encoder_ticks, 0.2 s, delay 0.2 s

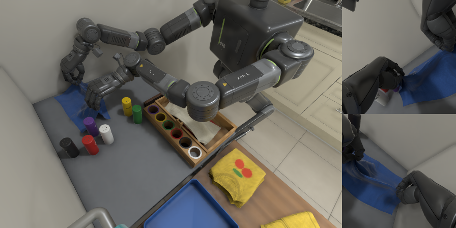R joints 65 7 -16 59 18 -79 -5, 707 -177 69, 0 -5 -100, 97 25 -1, 0, tips 14 48 121, 17 58 125, 4 55 125, -13 51 122, -28 53 109. L joints 83 4 -91 74 12 -81 92, 669 -23 74, 46 10 -88, -86 -19 -47, 0, tips 17 -51 120, 26 -57 126, 3 -54 124, -13 -50 122, -27 -53 110. Torso joints 227. Base. Camera 625 497 608, -32 -54 -78, -91 41 8
2791,2122,1867,2721,2258,1146,1996,0,14,48,121,17,58,125,4,55,125,-13,51,122,-28,53,109,2993,2098,1018,2885,2186,1128,3090,0,17,-51,120,26,-57,126,3,-54,124,-13,-50,122,-27,-53,110,227,0,0,2048

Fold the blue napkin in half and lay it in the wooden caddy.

2791,2125,1869,2735,2259,1140,1997,0,19,69,110,19,39,117,4,47,121,-13,51,122,-28,53,109,2995,2097,1020,2884,2190,1124,3085,0,19,-71,109,20,-39,118,4,-47,121,-13,-50,122,-27,-52,110,227,0,0,2048
